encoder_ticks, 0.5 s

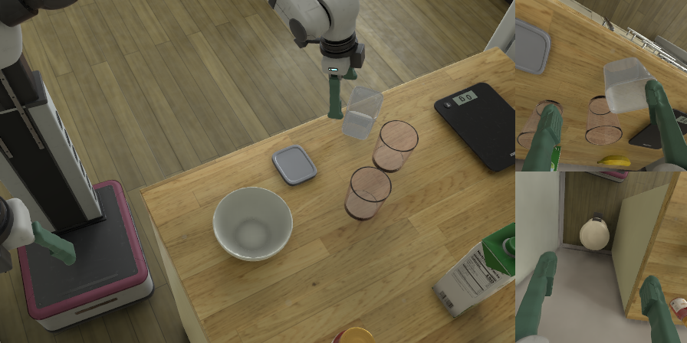R joints 101 -4 18 -158 111 -150, 522 71 286, 0 0 -100, 0 100 0, 100. L joints -22 98 80 94 -58 33, 297 687 134, 17 19 -97, -73 68 0, 100. Torso joints 841. Camera 837 235 888, -48 24 -84, 38 92 5
3201,2005,2252,245,3308,340,100,1794,3158,2953,3119,1389,2423,100,841

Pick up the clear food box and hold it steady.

3201,2006,2251,245,3308,339,100,1828,3101,2842,3071,1465,2318,100,841
